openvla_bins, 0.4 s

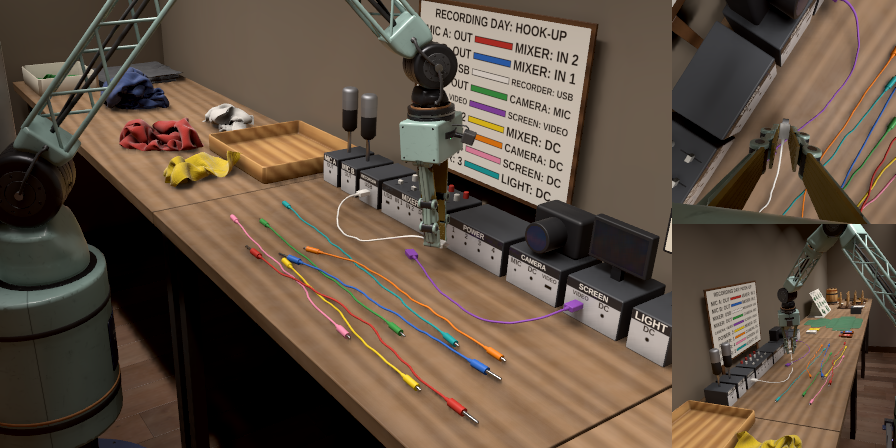R 201 19 1491, 8 94 35, -53 33 -78, 19. Base. Camera 686, 1 -92 -40

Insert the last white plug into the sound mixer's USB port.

99 106 170 129 76 105 13 128 128 128
